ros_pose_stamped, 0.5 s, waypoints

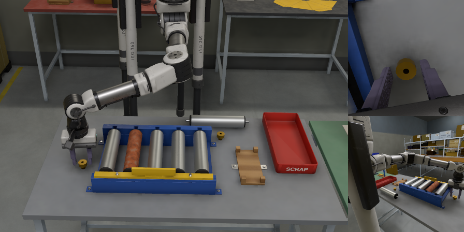R 646 -426 33, 0 0 -100, -17 -99 0, 42. Base. Camera 1815 -417 989, -80 22 -56, 25 97 1
pose: {position: {x: 0.6465, y: -0.4263, z: 0.0325}, orientation: {x: 0.997, y: -0.083, z: -0.002, w: 0.001}}
gripper: {position: 0.0420}
base: {forward: 0.0000, left: 0.0000, turn_left: 0.000}

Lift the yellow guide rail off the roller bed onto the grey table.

pose: {position: {x: 0.6570, y: -0.4125, z: 0.1123}, orientation: {x: 0.949, y: -0.316, z: -0.001, w: 0.001}}
